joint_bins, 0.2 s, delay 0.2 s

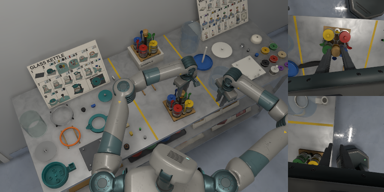R joints 94 57 -89 105 -87 94 -67, 583 -354 931, 1 1 -100, -91 -42 -1, 25. L joints 96 -5 -87 67 -86 95 -68, 633 -139 959, 1 1 -100, -64 77 0, 33. Torso joints 629. Base. Camera -191 73 2291, 51 0 -86, 0 -100 0

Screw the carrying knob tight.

128 128 128 128 128 128 128 51 128 128 128 129 127 129 88 55 128 128 128 128
